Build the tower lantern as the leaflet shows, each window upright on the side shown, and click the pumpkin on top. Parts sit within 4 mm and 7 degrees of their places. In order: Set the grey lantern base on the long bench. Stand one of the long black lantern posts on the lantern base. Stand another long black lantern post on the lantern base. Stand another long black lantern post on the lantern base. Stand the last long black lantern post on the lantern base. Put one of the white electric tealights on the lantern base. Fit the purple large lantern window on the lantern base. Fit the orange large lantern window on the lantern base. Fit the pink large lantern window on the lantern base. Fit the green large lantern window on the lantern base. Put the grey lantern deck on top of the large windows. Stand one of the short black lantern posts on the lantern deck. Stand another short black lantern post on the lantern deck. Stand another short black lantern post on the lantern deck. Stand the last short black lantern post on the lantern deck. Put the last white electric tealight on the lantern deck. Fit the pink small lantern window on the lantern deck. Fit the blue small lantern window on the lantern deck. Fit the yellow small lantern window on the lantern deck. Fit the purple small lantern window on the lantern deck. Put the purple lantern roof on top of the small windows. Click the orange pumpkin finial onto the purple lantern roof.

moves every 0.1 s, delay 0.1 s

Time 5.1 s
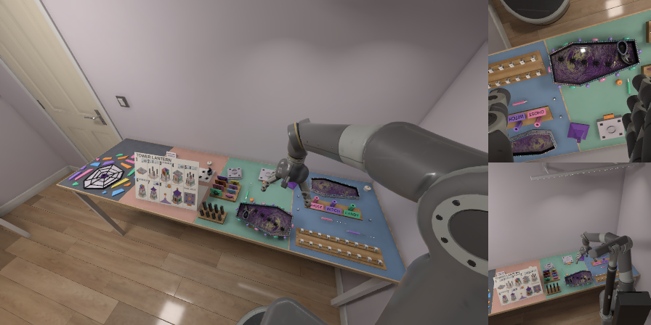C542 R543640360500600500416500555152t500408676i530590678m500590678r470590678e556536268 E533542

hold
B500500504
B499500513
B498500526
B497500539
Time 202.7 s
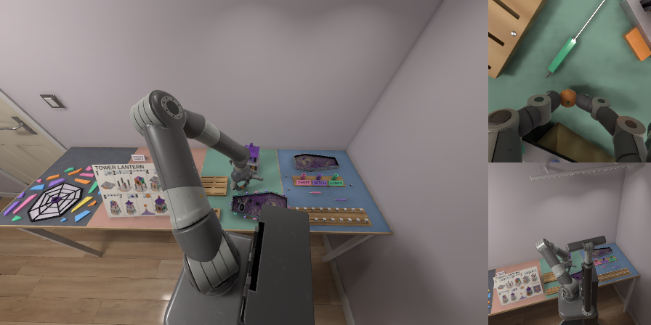C548 R497702388504600503582495556018t500476675i530617663m500517677r470617663e445560341 E422548

R503438509i500492506r500492506e493475468
R504436514i500492505r500492505
R506439521i500492505r500492505
R509443529i500492505r500492505
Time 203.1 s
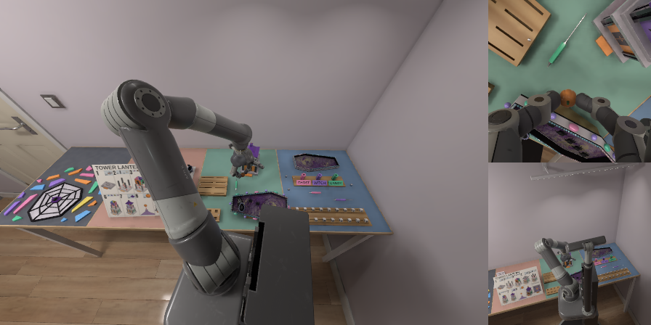C548 R498674394504600504582495556018t500476675i530607670m500517677r470607670e444550328 E422548

R512451540i500492505r500492505
R514459549
R515470556500501500500
R517478558
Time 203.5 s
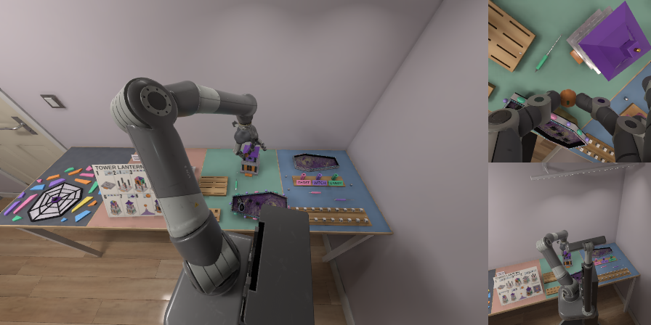C548 R504655414504600503583495556018t500476675i530600675m500517677r470600675e449553335 E422548

R515487552
R513494543
R508504527
R504510512501500500500
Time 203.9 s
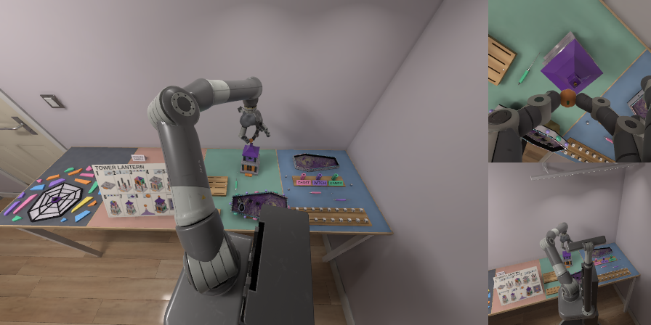C548 R509653432504600502583495555017t500476675i530599675m500517677r470599675e455563348 E422548

R500508504
hold
R500501500
hold
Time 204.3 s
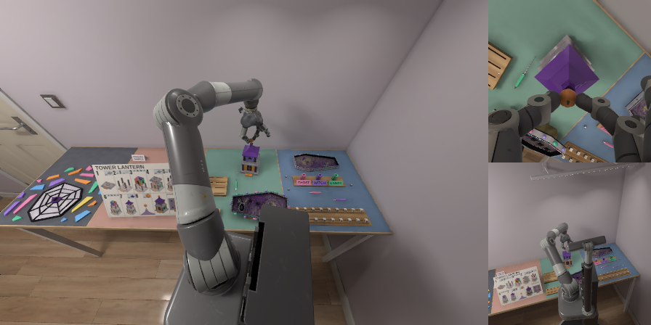C548 R509655434504600503583495555017t500476675i530599675m500517677r470599675e456564350 E422548

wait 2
R500500500
R501502500
R501504501
R501505500
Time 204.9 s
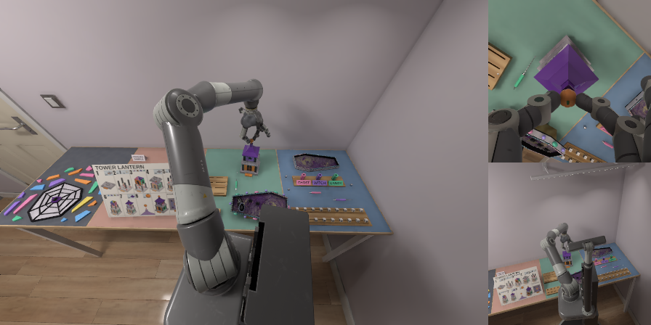C548 R510655434504600503583495555017t500476675i530599675m500517677r470599675e456565350 E422548

R500505500
R500505500
R500505500e497505503
R500504500
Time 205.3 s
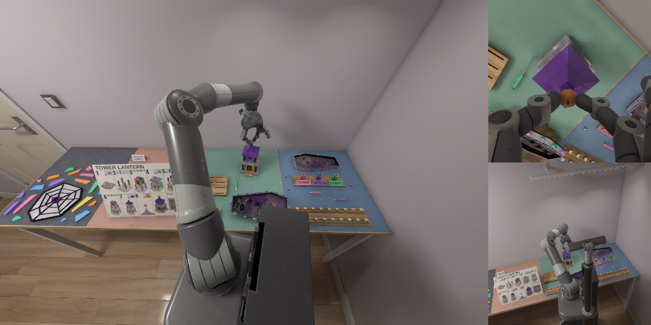C548 R510658434504600503583495555017t500476675i530599675m500517677r470599675e455566351 E422548

hold
R500502499
hold
R500500500
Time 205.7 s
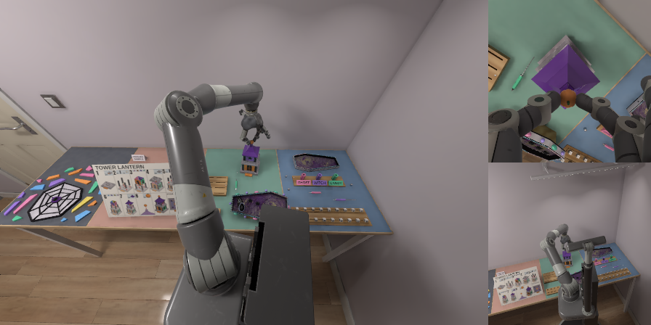C548 R510658434504600503583495555017t500477675i530599675m500517677r470599675e455566351 E422548

hold
hold
hold
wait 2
Rt500514495i500501499m500479492r500501499
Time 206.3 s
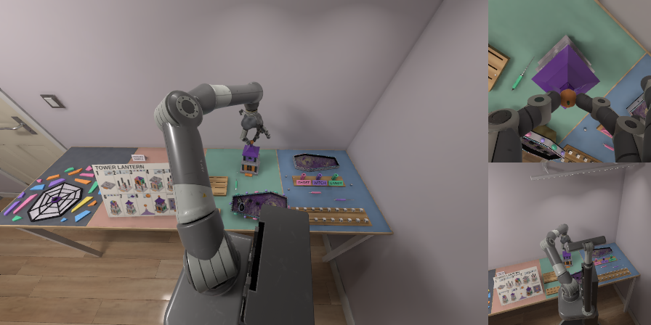C548 R510658434504600503583495555017t500477675i530599675m500517677r470599675e455566351 E422548

R500503500t500524489i500502498m500465482r500503498
R500505500t500531485i500501499m500455473r500502499
R500507500t500531484i500498501m500455472r500499500
R500509500t500531485i500495502
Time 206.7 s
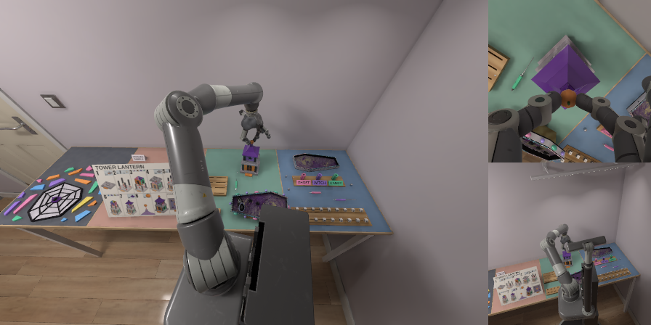C548 R510658434504600504583494555016t500478674i530600674m500517677r470601674e455566351 E422548

R500511500
R500512500t500530486r500496501
R500515500m500454472r500496502
R500517500
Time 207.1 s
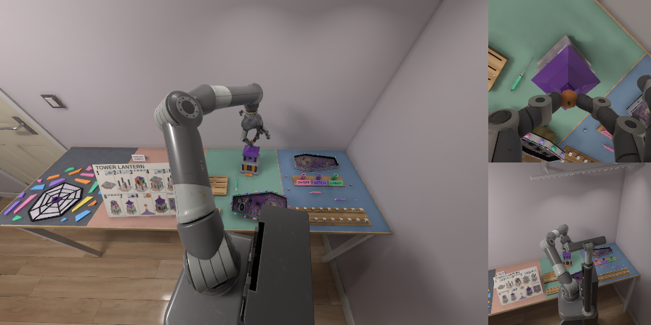C548 R510659435504600504583494555015t500479674i530595676m500517677r470596675e455566352 E422548

R499519500
R499521500
R500501501499500500500
hold
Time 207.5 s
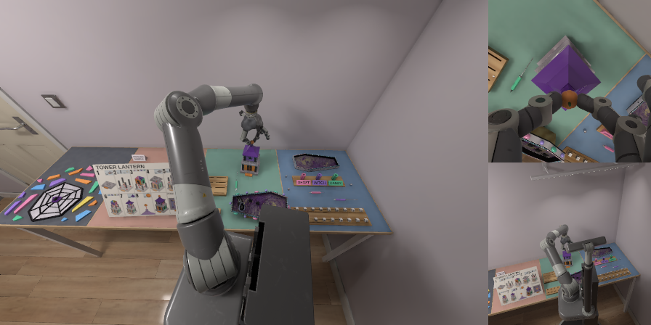C548 R510658434504600504583494555016t500479674i530595676m500517677r470595676e455566351 E422548

hold
hold
hold
hold
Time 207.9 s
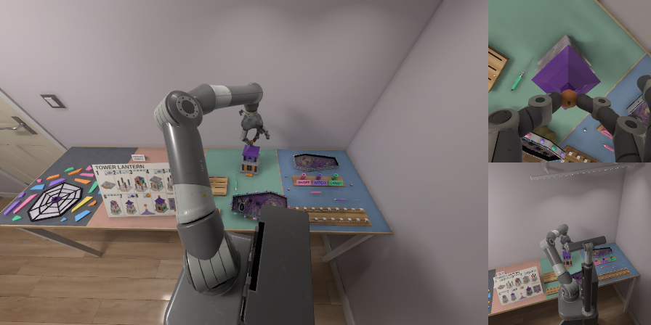C548 R510658434505600504583494555016t500478674i530595676m500517677r470595676e455566351 E422548

hold
R500502499499500500500t500517493m500472487
Rt500502499m500497499
R500501500t500499500m500501500
Rt500498500m500502500
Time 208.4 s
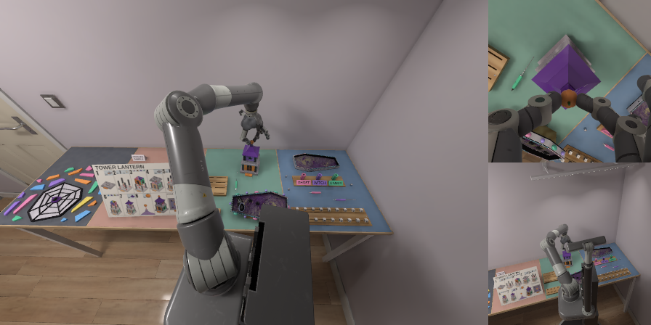C548 R510658434505600503583495555019t500477674i530595676m500519677r470595676e455566351 E422548

R500500500t500497500m500503500
Rt500492500i500507497m500509500r500507497
R500499500t500488501i500518490m500512500r500517491
R500498500t500491501i500520488m500509500r500517490
Rt500496501i500518488r500515490
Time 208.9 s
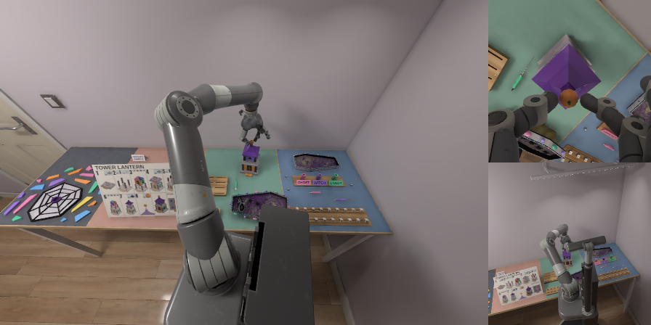C548 R510658434505600503583495555037t500469675i530606671m500529677r470605672e455566351 E422548

R500497500i500513490m500501501r500512491
R500489500i500510493r500512490
R500479498i500506495r500509493
R498471490r500506495
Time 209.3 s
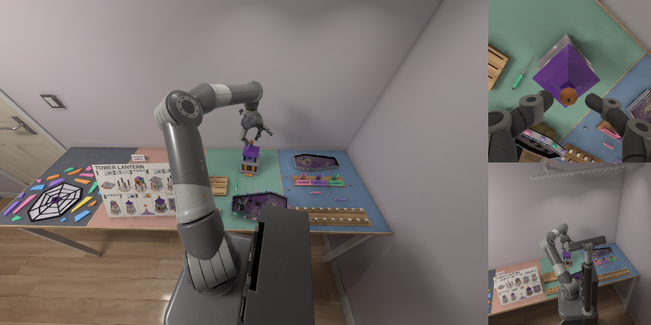C548 R510655434504600503583495555042t500467675i530622659m500531678r470620660e455564349 E422548

R496469480
R494472470i500501499
R492478466r500502498
R494485471
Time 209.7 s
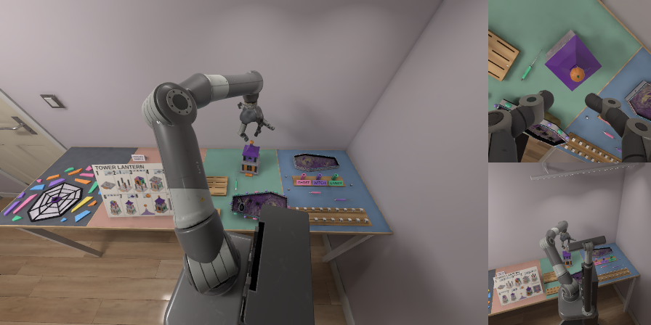C548 R508642424505600504583494555041t500467675i530624657m500531678r470622659e453553337 E422548

R496491480
R498496491
hold
hold
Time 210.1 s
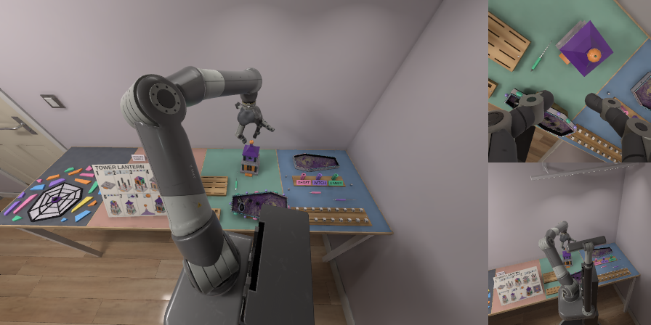C548 R506639417505600503583494555041t500467675i530624657m500531678r470623659e452549332 E422548

hold
hold
hold
hold
